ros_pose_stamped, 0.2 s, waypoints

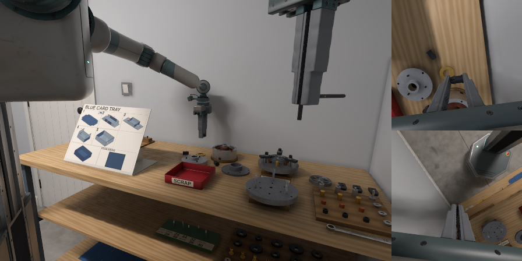R 425 -357 371, 0 0 -100, -6 100 0, 4. L 631 500 102, 1 0 -100, 75 66 0, 30. Base. Camera 167 -600 390, 35 91 -21, 93 -36 1
right_pose: {position: {x: 0.4250, y: -0.3573, z: 0.3709}, orientation: {x: 0.032, y: -0.999, z: 0.001, w: 0.001}}
right_gripper: {position: 0.0044}
left_pose: {position: {x: 0.6309, y: 0.4999, z: 0.1025}, orientation: {x: 0.411, y: 0.912, z: 0.000, w: 0.003}}
left_gripper: {position: 0.0300}
base: {forward: 0.0000, left: 0.0000, turn_left: 0.000}

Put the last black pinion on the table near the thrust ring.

right_pose: {position: {x: 0.4253, y: -0.3576, z: 0.3710}, orientation: {x: 0.032, y: -0.999, z: 0.002, w: 0.002}}
right_gripper: {position: 0.0000}
left_pose: {position: {x: 0.5840, y: 0.5355, z: 0.0684}, orientation: {x: 0.411, y: 0.912, z: -0.002, w: 0.000}}
left_gripper: {position: 0.0000}
